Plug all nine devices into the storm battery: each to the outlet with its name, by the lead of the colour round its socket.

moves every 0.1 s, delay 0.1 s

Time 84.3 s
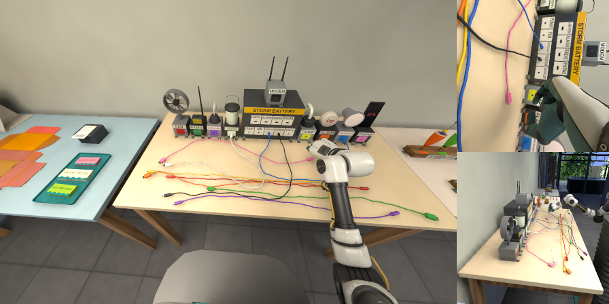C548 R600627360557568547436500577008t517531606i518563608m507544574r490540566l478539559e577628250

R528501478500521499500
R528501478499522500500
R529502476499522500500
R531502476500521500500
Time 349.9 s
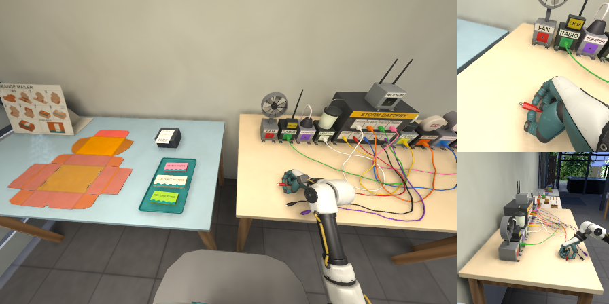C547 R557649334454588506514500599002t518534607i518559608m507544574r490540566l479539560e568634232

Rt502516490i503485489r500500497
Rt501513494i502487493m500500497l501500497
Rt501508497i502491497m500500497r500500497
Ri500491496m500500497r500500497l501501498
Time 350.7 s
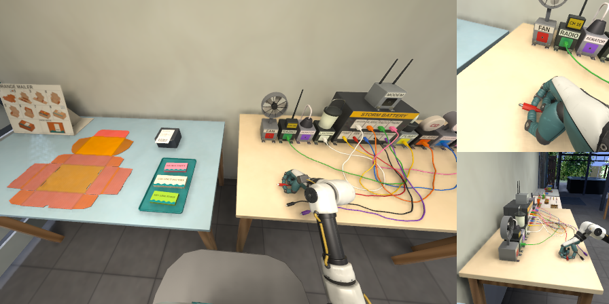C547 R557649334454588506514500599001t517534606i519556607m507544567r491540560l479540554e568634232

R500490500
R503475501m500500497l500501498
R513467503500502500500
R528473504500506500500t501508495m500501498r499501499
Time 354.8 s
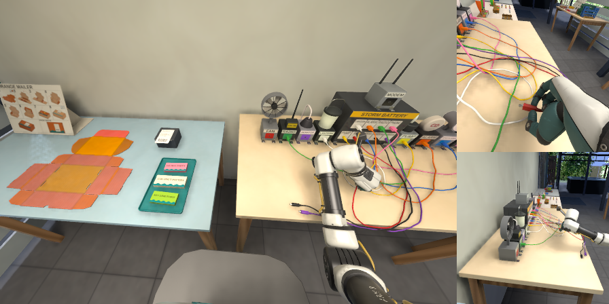C548 R628636334526588539583500444001t516535606i519556607m507545562r490543556l478542551e573626260

B500502528
B499503544
B499504556
B499505566
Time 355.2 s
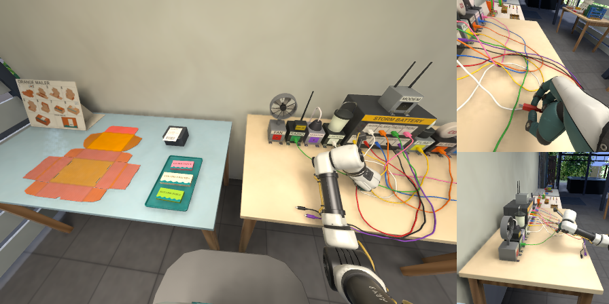C548 R628636335526588539583500444001t516535606i519556607m507545562r490543556l478542551e572626260

B499505573
B498505577
B498505577
B499505575
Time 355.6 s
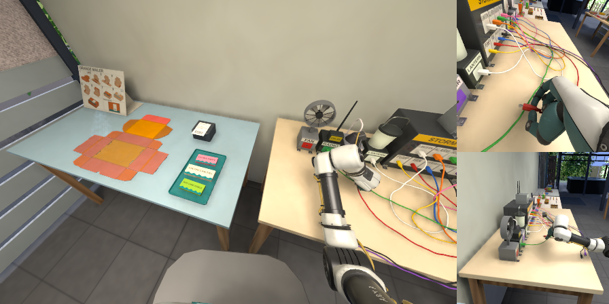C548 R628636334526589539583500444001t516535606i519556607m507545562r490543556l478542551e573626259

B499505570
B499504560
B499503549
B499502534
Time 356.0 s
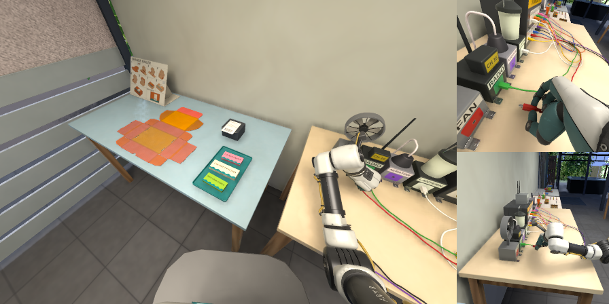C548 R628636334526589538583500444001t516535606i519556607m507545562r490543556l478542551e573626259

B500502519
hold
hold
hold
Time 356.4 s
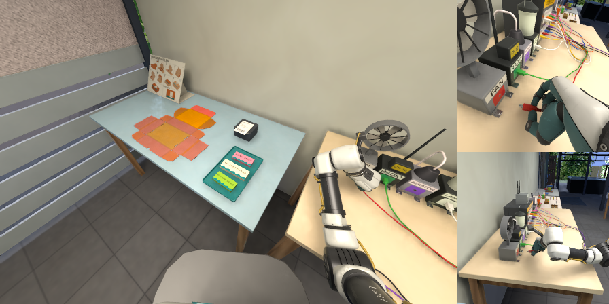C548 R628636334526588539583500444001t516535606i519556607m507545562r490543556l478542551e573626260

R507506505501504499500 B500500501
R514512511502509499500
R518516515503512498500
R518513515503511498500t503511495i502490495
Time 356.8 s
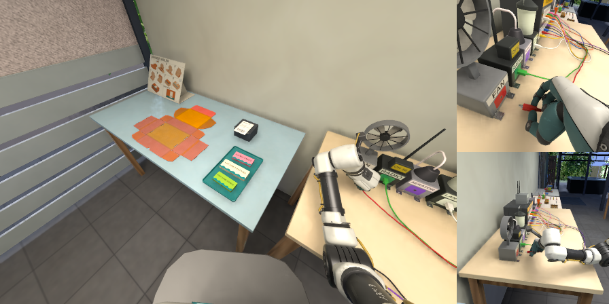C547 R631638337529588538580500440001t516535606i519556607m507545562r490543556l478542551e573625262

R515509514503507498500t503510495i501490495
R511502512502503499500t503511495
R505499507501501500500t503513493i500488493
Rt502510495i501491495
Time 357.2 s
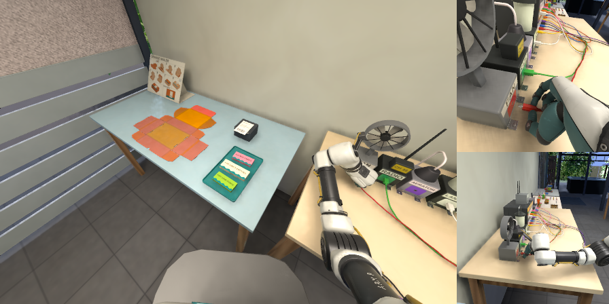C548 R637643342534586538573501432001t516534606i519556608m507545562r490543556l478542551e572621269

Ri502491495
hold
hold
hold
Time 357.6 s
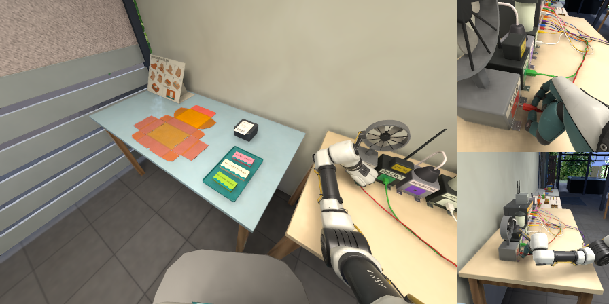C548 R638643343534586538573501432001t517534606i519556608m507545562r490543556l478542551e573620270

hold
R499497498
hold
R500497498
hold
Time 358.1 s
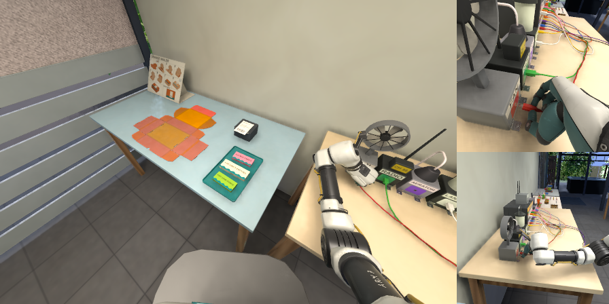C548 R638642343534586538573501432001t517534606i519556608m507545562r490543556l478542551e573620270

hold
hold
R500499501499500500500
R501499502499499500500
R502499504
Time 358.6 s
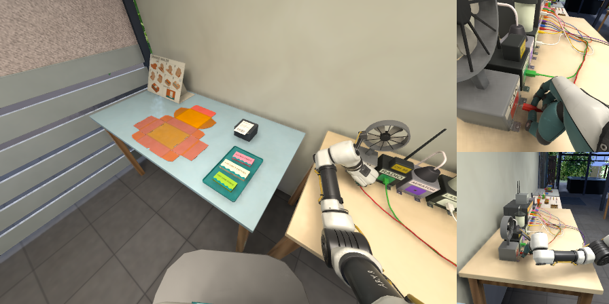C548 R638643343534586537573501432001t517534606i519556608m507545562r490543556l478542551e573620270

R502498503
R501498503
R501498501
R500496501
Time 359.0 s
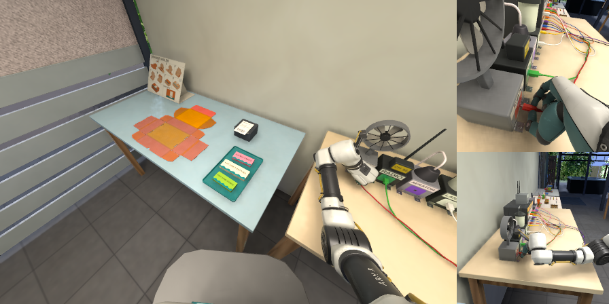C548 R639643344534587537574501432001t516534606i519556608m507545562r490543556l478542551e573619271

R500495501t503511494i502490494
R500495502t503513493i502488493
R500496502t503515492i501486492
R499496502500500499500t503517490i501484490
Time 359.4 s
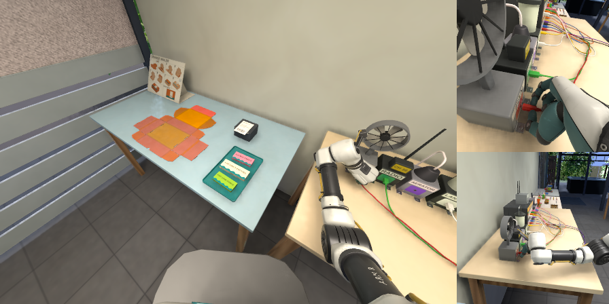C548 R640642345534587537573501432001t516535606i521556608m507545562r490543556l478542551e573619272

Rt504519489i503482488
Rt505521487i504480486
hold
Ri504481487
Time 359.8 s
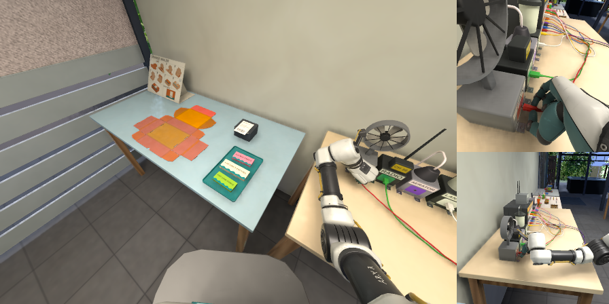C548 R640642345534586537573500432001t515535606i519556608m507545562r490543556l478542551e573618272

hold
R500497501
R501497502
R501496503
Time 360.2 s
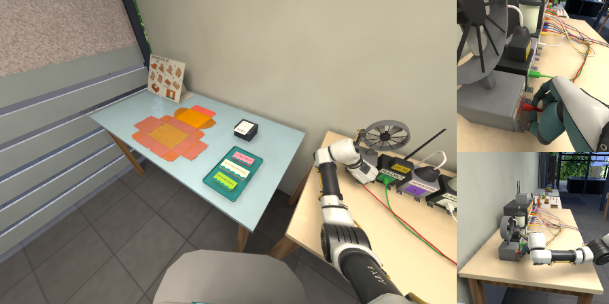C548 R640642345534587537573500432001t515535606i519556608m507545562r490543556l478542551e573618272

R502496504
R502496504
R501496504
hold
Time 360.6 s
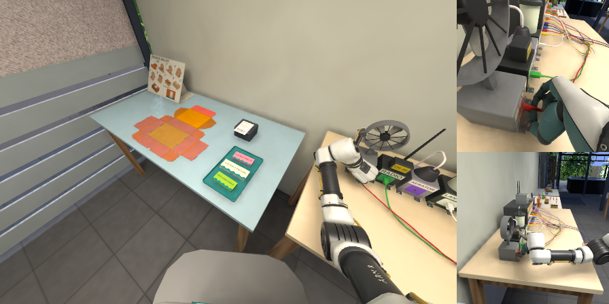C547 R640642346534587537573500432000t515535606i519556608m507545562r490543556l478542551e573618274

hold
hold
R501496504
R502496505
R502496506
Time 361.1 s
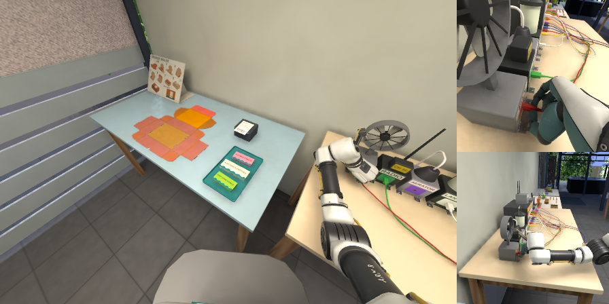C547 R640642346534587536573500432000t515535606i519556608m507545562r490543556l478542551e573617274

R502495507
hold
R502496506
hold
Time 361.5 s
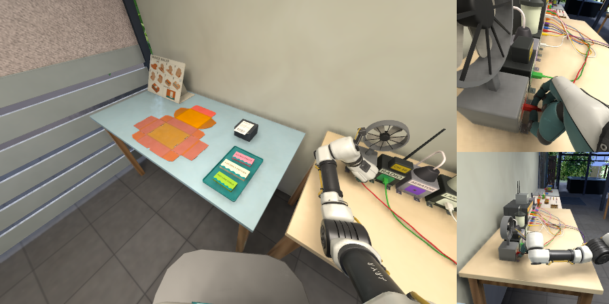C547 R641642347534587536573500432000t514536606i519557608m507545562r490543556l478542551e573617275

hold
R501497503
R500498501
R500498500t505515492i503486491m500500503r500499502l500499501
Rt504504499i501498497m500498507r500499504l501498505
